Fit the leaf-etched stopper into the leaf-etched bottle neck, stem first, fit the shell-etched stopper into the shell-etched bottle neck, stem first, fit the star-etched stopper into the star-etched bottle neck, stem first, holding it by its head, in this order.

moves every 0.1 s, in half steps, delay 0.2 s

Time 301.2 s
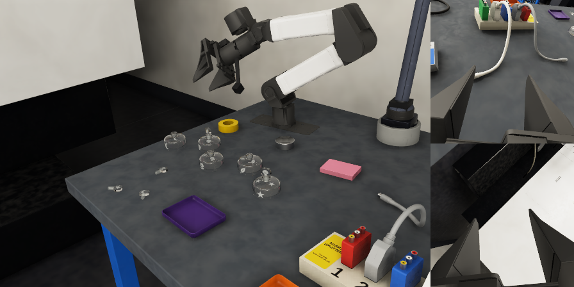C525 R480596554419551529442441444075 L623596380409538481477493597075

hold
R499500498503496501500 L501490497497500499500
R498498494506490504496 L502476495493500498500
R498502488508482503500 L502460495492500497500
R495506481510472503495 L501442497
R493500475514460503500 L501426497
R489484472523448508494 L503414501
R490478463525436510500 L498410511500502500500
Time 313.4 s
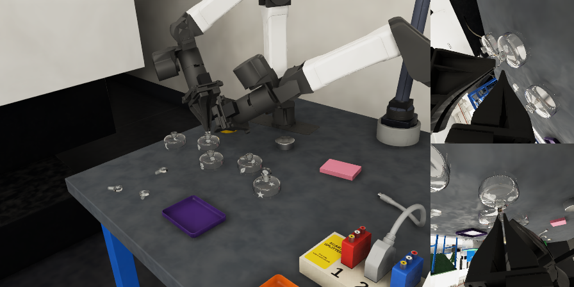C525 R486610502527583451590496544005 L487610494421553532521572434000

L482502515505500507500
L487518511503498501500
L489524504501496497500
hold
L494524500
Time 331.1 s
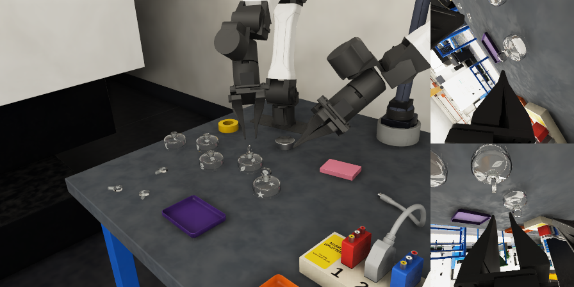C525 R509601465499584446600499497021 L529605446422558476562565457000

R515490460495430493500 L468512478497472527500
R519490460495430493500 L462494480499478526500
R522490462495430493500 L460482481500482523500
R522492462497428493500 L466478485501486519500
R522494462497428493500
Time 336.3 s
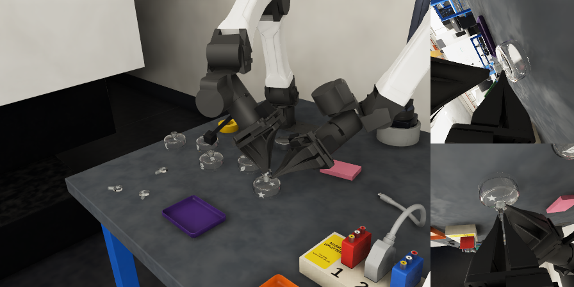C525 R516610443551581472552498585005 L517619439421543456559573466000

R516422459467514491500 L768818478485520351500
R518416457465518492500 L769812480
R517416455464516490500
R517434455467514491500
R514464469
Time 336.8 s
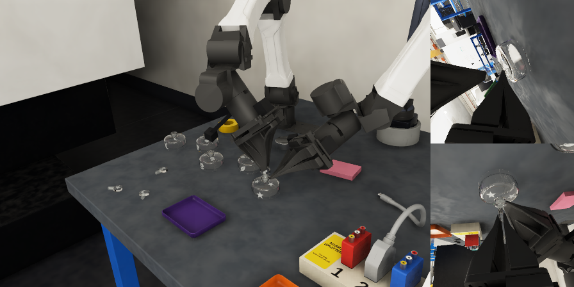C525 R515605442548580464558501581005 L517621438422545456561571465000

R513488484491508493500 L759798482486520358500
R512506498499506496500 L729778482486518370500
R510516503503504497500 L694754485488518387500
R510518503504502499500 L660726487490516403500
L631698488492514417500
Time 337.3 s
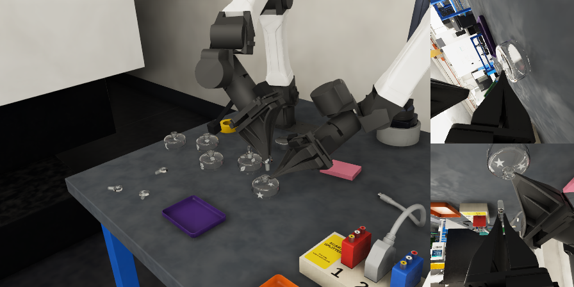C525 R516600438548575454562508578005 L517621438422545456561572466000

L603668490493512432500
R506508500 L576642492494510445500
L552604495495508459500
L531570497496506472500
L528566496496506474500
L528566496
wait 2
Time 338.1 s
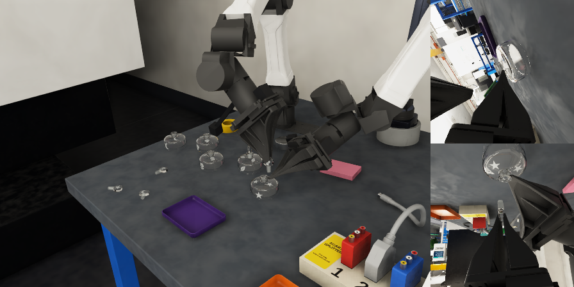C525 R516602438548575455563507577005 L515618439420542457557576468000

R493506509501506502500 L529566497496506474500
R482504520501512504500 L527560498495504476500
R471502535501518504500 L527546498
R460494552501526504500 L525532499497504480500
R449484567500534504500 L527526498
R443480584500542504500 L527520498497504482500
R446484609505548502500 L529508504496504484500
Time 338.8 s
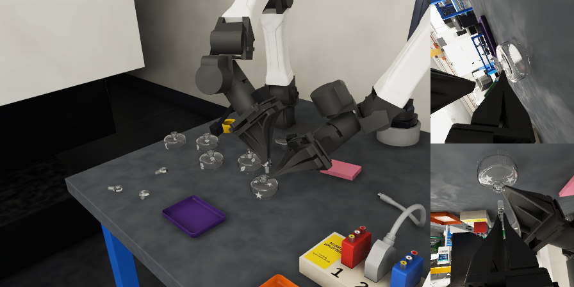C525 R514604443546576454568504574005 L515618439420542456557576468000

R448492632512554498500 L531494509498506488500
R444496644514558497500 L536474503502502493500
R438498650516562496500 L538452492505500496500
R439502652516560496500 L538428483508498499500
R440502650514556497500 L536404476511498500500
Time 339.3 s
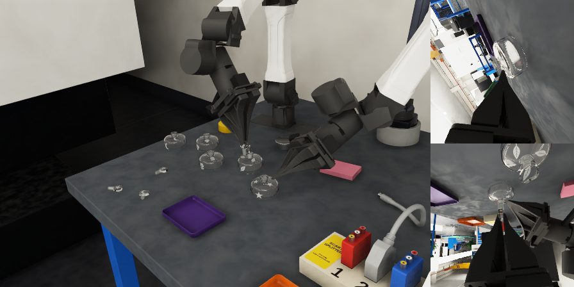C525 R504601461531577444585503552005 L518618439421544457559574468000

R445506648513554495500 L531380469515498501500
R450508644513550495500 L530366454517498500500
R459510634513546495500 L535358441519496493500
R468514622513540495500 L539354434522498489500
R478520603512534493500 L546354424527498485500
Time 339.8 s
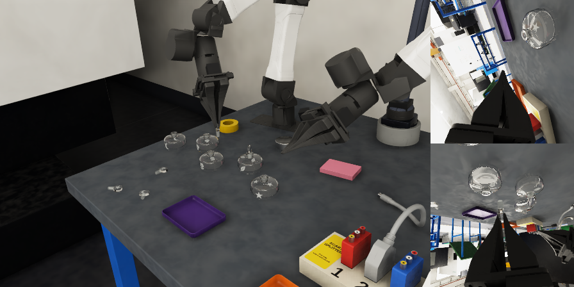C525 R489601488509579440599499514005 L523598433421545457558577473000

R485526583512526491500 L557372416530500482500
R484526560509520495500 L570406409530502473500
R482526541506514498500 L575446405532504466500
R486526525504508500500 L574496407536506460500
R489526517 L568534416538508455500
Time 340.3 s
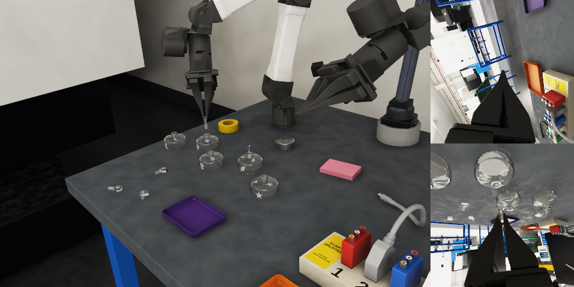C525 R484602501500581442600498496005 L527574416424550459560578484000

L562552422538508460500
L551560433536510465500
L541566446533510470500
L536562460527510477500
L527556475522510485500
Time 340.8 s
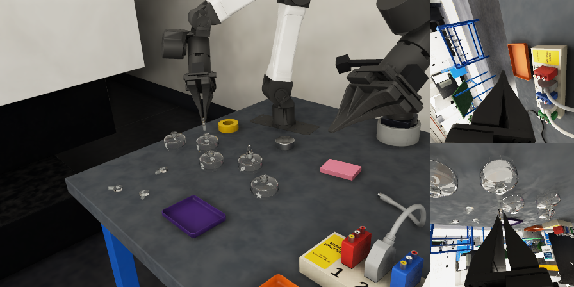C525 R483604503498582442600498494005 L537576397435569467573568499000

L516550487
L509540495511508496500
hold
hold
hold
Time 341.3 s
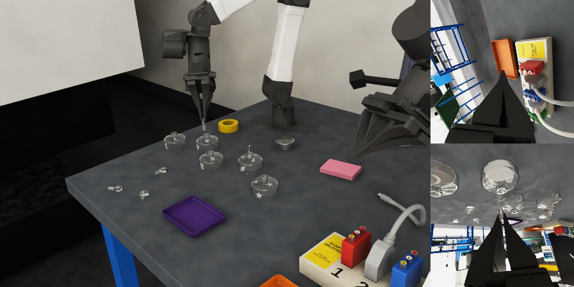C525 R482604503498581442600498494005 L541583391440576476578562504000

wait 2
R499518509504500499500
R499520509505500496500
R502524510
R502528512506500493500
R502528512506500493500
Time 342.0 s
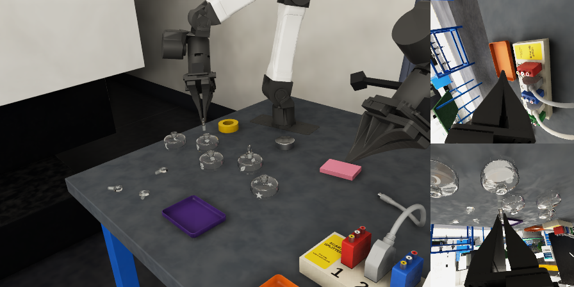C525 R483604503499582442600498494005 L541584392440577477578562504000

R502528512
R502524512
hold
R500516511504502499500
hold
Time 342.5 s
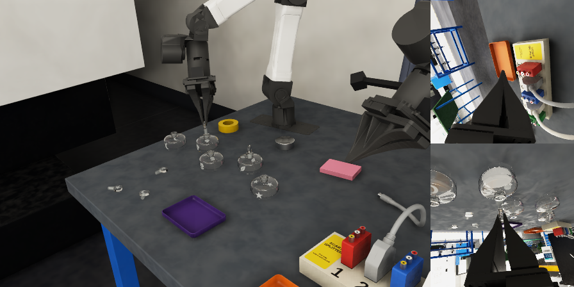C525 R483607503501582443600494494005 L541584392440577477578562504000

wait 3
R498516507
R498518507504500499500
R500522504
R502524499504496499500
R504524499503496503500
R501522497502496510500
R502522499
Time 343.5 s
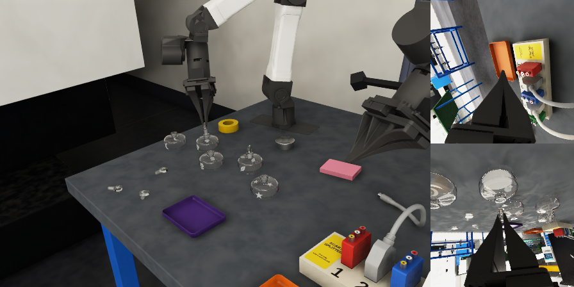C525 R483607503502582443600494494005 L541584392440577477578562504000

R499516498501496513500
R497508499
hold
R497506499501498508500
hold
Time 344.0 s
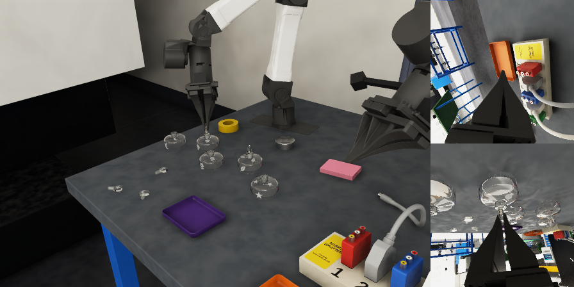C525 R484610503500582443600497495005 L541584392440577477578562504000

hold
hold
R507512506506502500508
R516522513511506496500
R526534522515510490500
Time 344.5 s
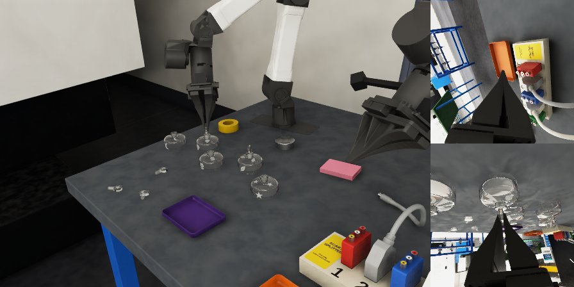C525 R484610503499582443600498495005 L541584392440577477578562504000

R536544531522514485500
R542548535525518482500
R547552540526520479500
R547550538526522477500
R543546535524522478500
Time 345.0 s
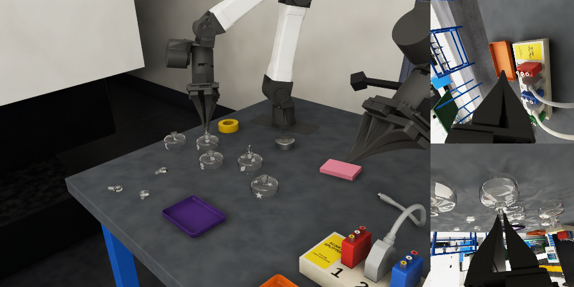C525 R484611503496582443600498491005 L541584392440577477578562504000

R532536526518518485500
R517522517512514491500
R507502508505510496500
R500482500502506499500
R497474497501504502500
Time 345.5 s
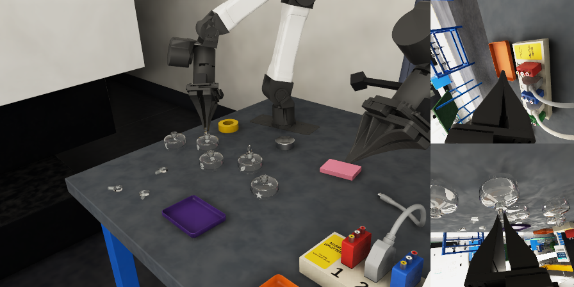C525 R484611503492582444599498483005 L541584392440577477578562504000

R496472495
R494472496
hold
R492476497
hold
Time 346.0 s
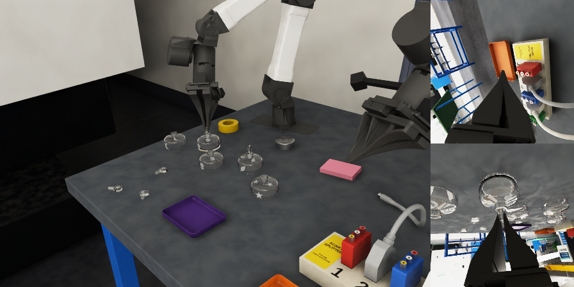C525 R484610503492582444598497482005 L541584392440577477578562504000

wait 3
R497500499501500502504
R503516501502500499500
R503524503503500497500
R503528503503500497516
hold
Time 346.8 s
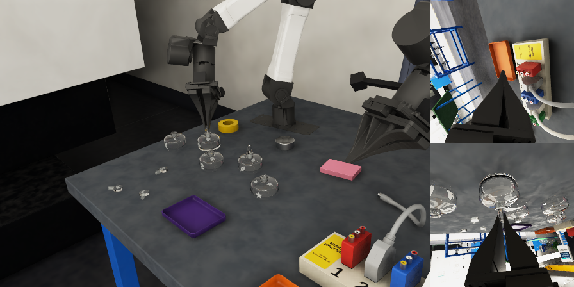C525 R484610503493583444598496481005 L541584392440577477578562504000

hold
hold
hold
hold
hold
R498492505503500503500
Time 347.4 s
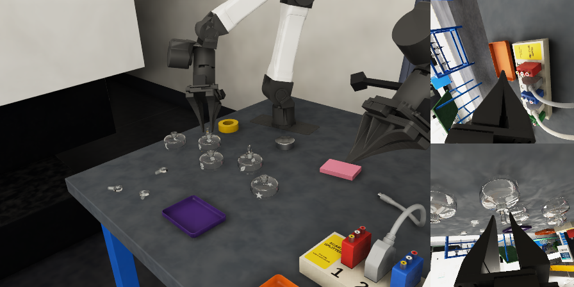C525 R485611503493583444598495481021 L541584392440577477578562504000

R493472509502502506500
R493460509502504506500
R490450508500508506500
R478440498500510511500
R466442490499514513503
R461448483498522511500
R454454475497530510500
R447470463498538505500
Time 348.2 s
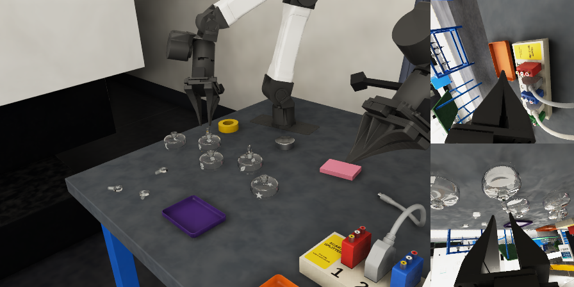C525 R483606503489582444598498479024 L541584392440577477578562504000

R436484452497548503503
R422494442498556505500
R413502435496564506503
R405504432495568510500
R399500427493572516500
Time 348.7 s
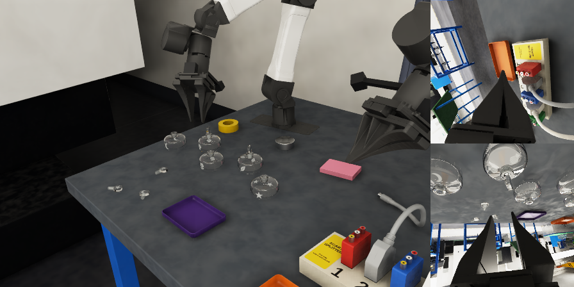C525 R478603497481582446593498464027 L541584392440577477578562504000

R395494427492574518500
R390490427491576521504
R392488426491576521500
R394486425491576521500
R398488426490576519500
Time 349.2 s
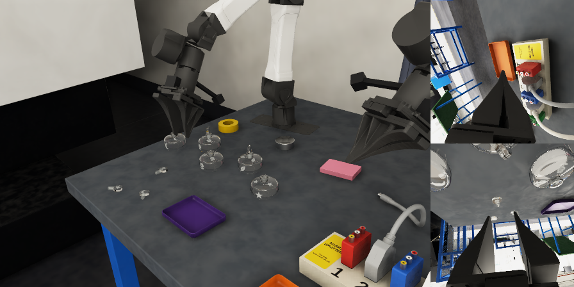C525 R467606486463582455577499436034 L541584392440577477578562504000

R404492428490574519500
R411498436493574516500
R418504444496574512500
R423506444498574511500
R427506445496572512500
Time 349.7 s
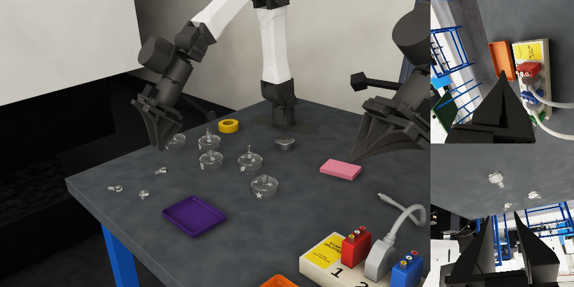C525 R453607474444578471549502413034 L541584392440577477578562504000

R435510448498570511500
R442516454499568509500
R448524460501564508500
R454532469502558506500
R464536478504550505500
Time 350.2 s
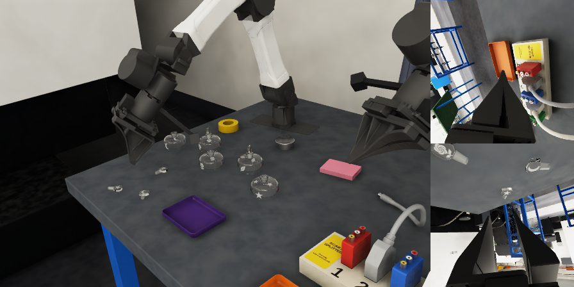C525 R440607462432573490516501401034 L541584392440577477578562504000

R473540485503542503500
R478536487502532506500
R482532488498524507500
R492536495501516504500
R499540503504510500500
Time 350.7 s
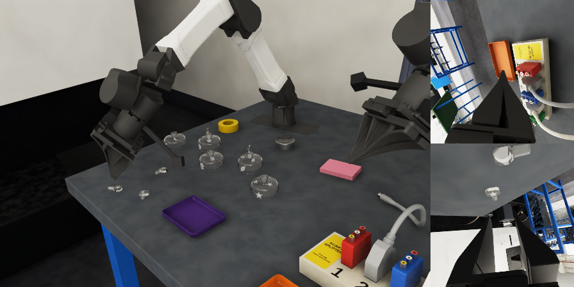C525 R432611456429571507490500400034 L541584392440577477578562504000

R501536504
hold
hold
hold
R493506509500506504500
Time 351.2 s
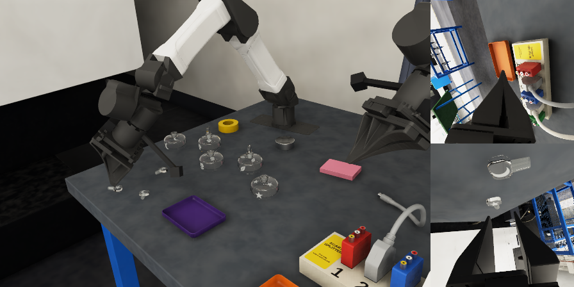C525 R432615456430570511485500401034 L541584392440577477578562504000

R485490517497506508500
R484494525498506507500
R488506530500504506500
R491530531505502502500
R494548530507502502500
R493544522507502502500
R492536514
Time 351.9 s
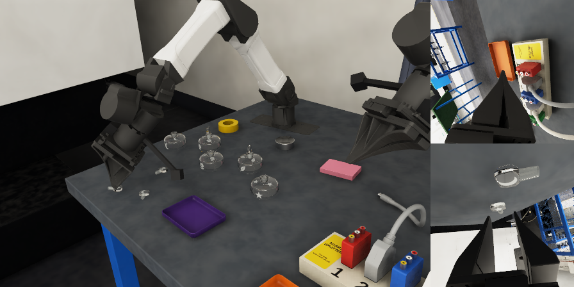C525 R432619459430570513483501401034 L541584392440577477578562504000

hold
hold
R496528512
hold
hold
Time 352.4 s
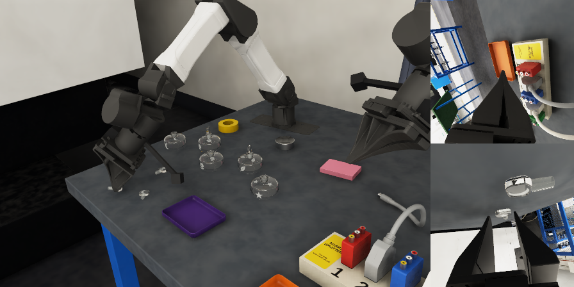C525 R431620459429570512483500401034 L541584392440577477578562504000

R495492508503502501500
R492460501500502504500
R495452493500498504500
R503460486500496504500
R510492481500494500500
R519530482500492496500
R520542484502492493500
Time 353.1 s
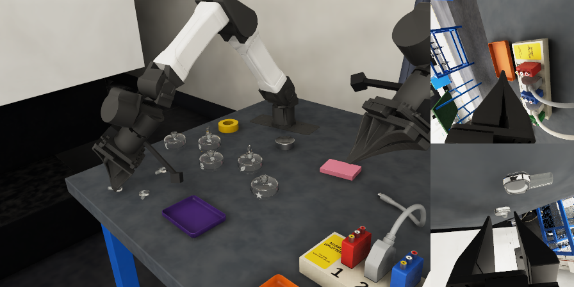C525 R431619459429569512484500401034 L541584392440577477578562504000

R518544486
R515544490
hold
hold
hold
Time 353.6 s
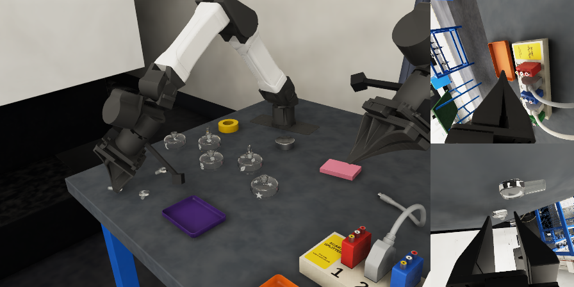C525 R432620457429570510485500401034 L541584392440577477578562504000

hold
R511532496502496495491
hold
R511532496502496495491
hold
R511532496502496495491
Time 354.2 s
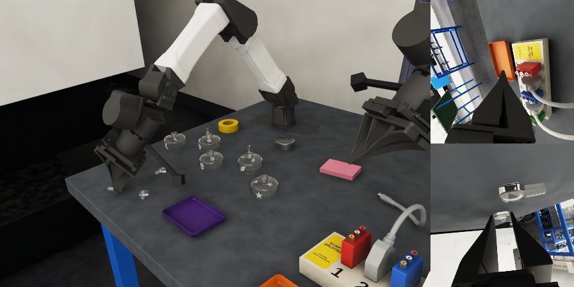C525 R432621457429570510485500401021 L541584392440577477578562504000

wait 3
R505488492499496498500
R499450487496496501500
R499428487494496502500
R500410489
R498406488
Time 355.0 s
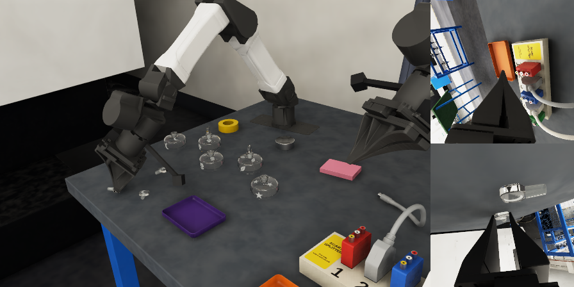C525 R432621457430570510485500401021 L541584392440577477578562504000

R500410489
R501426491
hold
hold
hold
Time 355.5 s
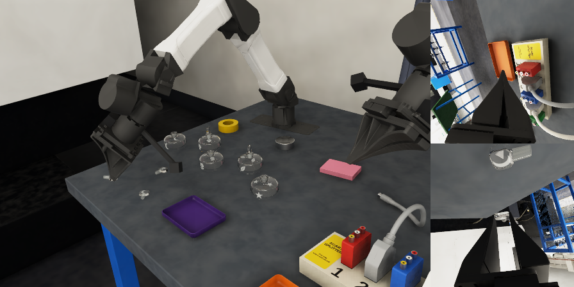C525 R432612456429570509486499401021 L541584392440577477578562504000

R503464492
hold
R502466493497496503500
R508476499503494501500
R516488502511490500500
R519486499515484501500
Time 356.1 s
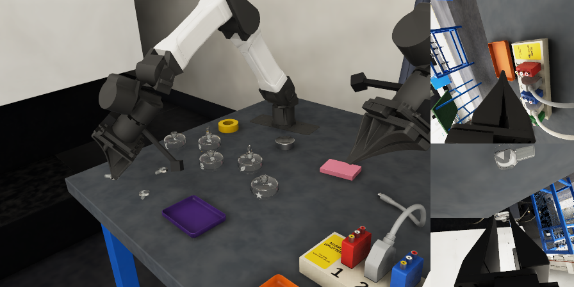C525 R432612457430570510486500401021 L541584392440577477578562504000

R525482493519476504500
R535478491527466503500
R547476493533458502500
R553468492542448503500
R556460489547442505500
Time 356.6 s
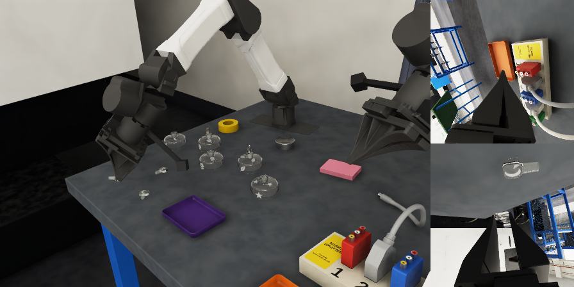C525 R436614456430571509495508400021 L541584392440577477578562504000

R560456488552434506500
R561456487556430506500
R563458491560428507500
R562460493561428509500
R561460496563428508500
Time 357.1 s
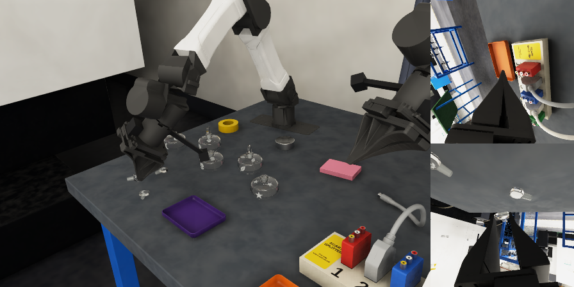C525 R447612454430571504528533410021 L541584392441577477578562504000

R559460497564426510500
R561460496562426510500
R561460496563426512500
R562460495563426512500
R559460492561428515500
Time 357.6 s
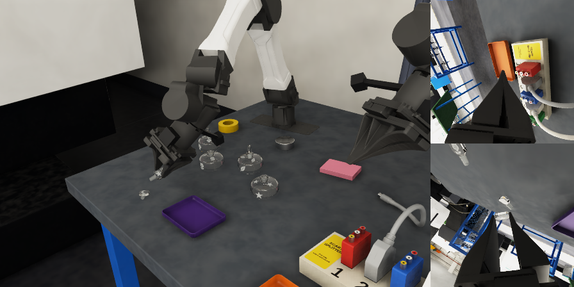C525 R459610452429570499559559445021 L541584392441577477578562504000

R561460491561428515500
R563460491562428517500
R563460491562428517500
R563460491561428519500
R562460493561428519500
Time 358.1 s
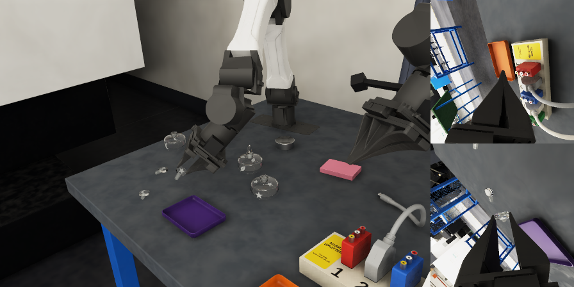C525 R473608450428569493569572501021 L541584392441577477578562504000

R560462494562428521500
R561462498564430520500
R561462498566430522500
R562462500566430522500
R561464502569428523500
